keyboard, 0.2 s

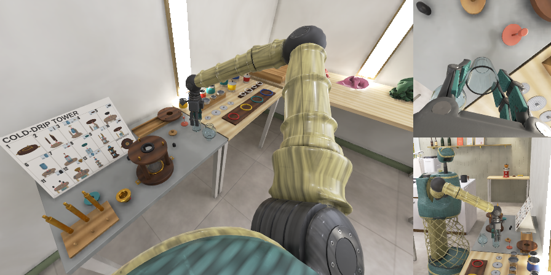R -64 582 776, 1 100 0, 22 0 97, 56. Camera 670, 0 68 73, 100 0 0

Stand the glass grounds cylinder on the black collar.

> a8 r26 s14 x12
